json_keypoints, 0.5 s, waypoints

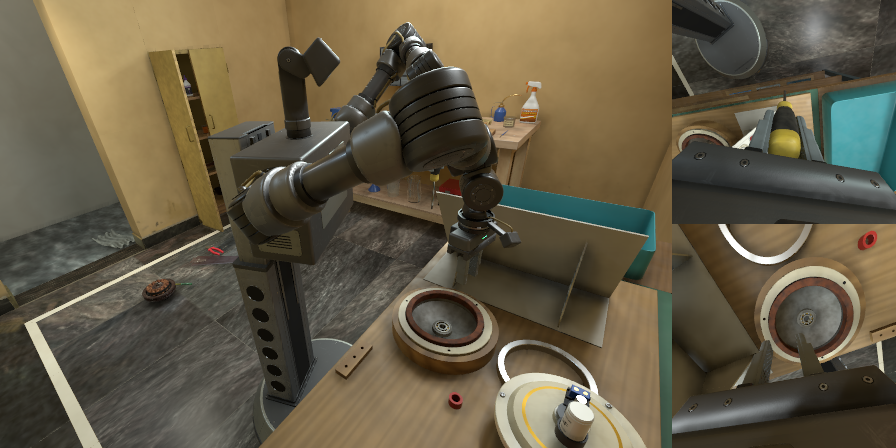R 477 -120 166, 0 -1 -100, -54 -84 1, 34. L 380 255 287, 0 0 -100, 71 71 0, 29. Base. Camera 410 -756 634, -31 82 -48, 95 31 -7
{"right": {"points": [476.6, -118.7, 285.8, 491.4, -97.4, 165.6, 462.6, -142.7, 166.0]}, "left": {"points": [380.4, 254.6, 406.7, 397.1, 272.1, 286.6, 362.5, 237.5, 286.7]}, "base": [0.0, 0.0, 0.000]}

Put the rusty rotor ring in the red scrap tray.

{"right": {"points": [450.8, -77.5, 202.6, 456.6, -51.6, 82.5, 445.4, -104.1, 82.7]}, "left": {"points": [380.5, 254.9, 406.9, 387.0, 262.1, 286.8, 372.8, 248.0, 286.9]}}
